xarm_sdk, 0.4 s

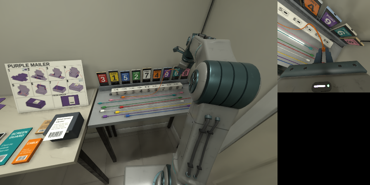R 595 -162 175, 39 -6 -92, 68 -65 33, 11. Head -2 38. Camera 10 147 464, 79 -3 -61, -3 -100 0
arm.set_servo_cartesian([595.0, -162.2, 174.6, 160.4, -12.4, 50.5])
arm.set_gripper_position(85)
head.move(-1.9, 37.8)

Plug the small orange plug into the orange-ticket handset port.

arm.set_servo_cartesian([590.0, -115.8, 200.0, 162.5, -27.1, 39.3])
arm.set_gripper_position(4)
